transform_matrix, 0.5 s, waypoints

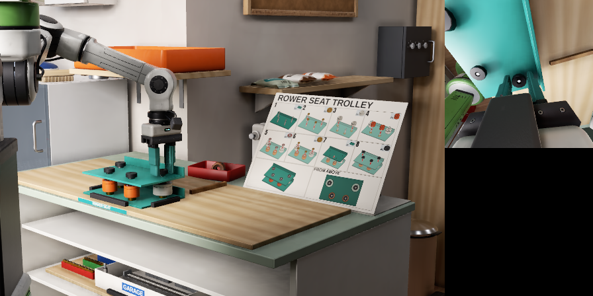R 626 -314 91, 0 0 -100, 58 -82 0, 35. Base. Camera -1092 -309 449, 98 -9 -17, -9 -100 0
matrix: 0.816 0.577 0.002 0.626 0.577 -0.816 -0.002 -0.314 0.001 0.003 -1.000 0.091; gripper: 0.035
base: 0.000 0.000 0.000

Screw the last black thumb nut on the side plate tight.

matrix: 0.598 0.802 0.000 0.626 0.802 -0.598 0.000 -0.314 0.000 0.001 -1.000 0.091; gripper: 0.015
